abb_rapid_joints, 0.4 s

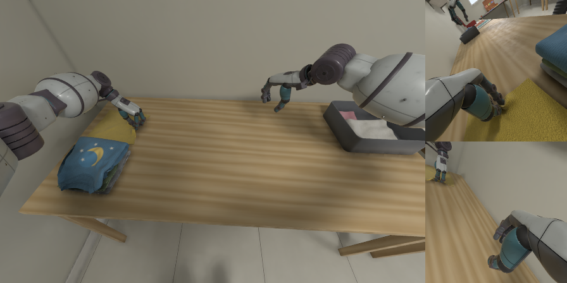R joints 101 61 -75 107 69 -52 18, 778 -251 995, 11 4 -99, 86 50 11, 44, tips 21 26 153, 30 90 154, 6 91 154. L joints 102 37 -91 36 126 -81 -104, 853 413 801, 0 4 -100, 9 100 4, 0, tips 21 -46 154, 37 -62 154, 5 -64 154. Torso joints 443. Base. Head 0 49. Camera 211 -1 1396, 66 0 -75, 0 -100 0
T_ROB_R: MoveAbsJ [100.9,61.3,-75.0,106.5,69.5,-51.6,18.1], vmax, fine, tool0;
T_ROB_R: g_MoveTo 44.3;
T_ROB_R: Set_thumb [21.0,25.6,153.1];
T_ROB_R: Set_index [29.5,89.9,154.3];
T_ROB_R: Set_middle [6.0,90.6,154.3];
T_ROB_L: MoveAbsJ [102.1,37.4,-91.1,36.4,126.0,-81.0,-103.6], vmax, fine, tool0;
T_ROB_L: g_MoveTo 0.0;
T_ROB_L: Set_thumb [20.6,-46.1,153.6];
T_ROB_L: Set_index [37.1,-61.5,154.5];
T_ROB_L: Set_middle [5.4,-64.2,154.4];
Set_torso [443.3];
Set_base [0.0,0.0,0.0];
Set_head [-0.1,48.7];

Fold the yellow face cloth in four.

T_ROB_R: MoveAbsJ [101.0,61.4,-74.9,106.6,69.5,-51.6,18.1], vmax, fine, tool0;
T_ROB_R: Set_thumb [21.2,25.5,153.1];
T_ROB_R: Set_middle [6.0,90.7,154.3];
T_ROB_L: MoveAbsJ [102.8,38.7,-92.3,40.3,128.8,-79.1,-101.4], vmax, fine, tool0;
T_ROB_L: Set_thumb [24.5,-77.0,140.7];
T_ROB_L: Set_index [28.9,-45.6,147.0];
T_ROB_L: Set_middle [6.8,-54.8,149.7];
Set_base [0.0,-0.2,0.0];
